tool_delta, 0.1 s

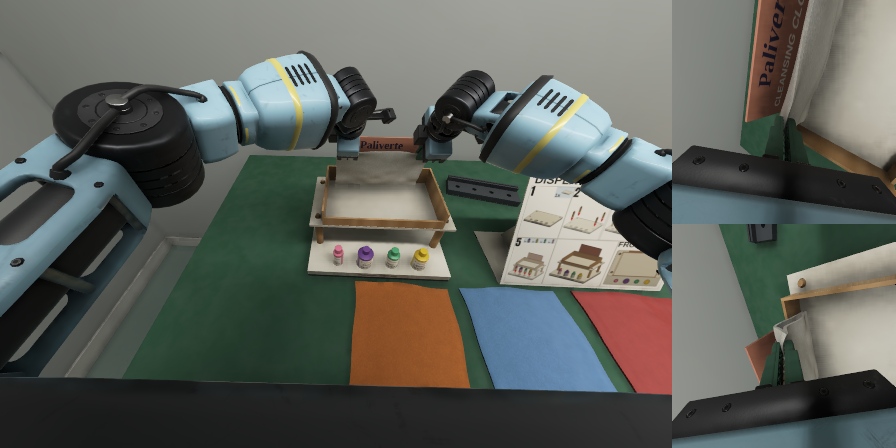R 225 316 537, 2 82 57, -3 57 -82, 4. L 29 314 544, 2 82 57, -3 57 -82, 4. Base. Camera 1372, 0 74 67, 100 0 0

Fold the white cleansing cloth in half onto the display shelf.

R500513502500500500496 L499513502500500500498 B500500500
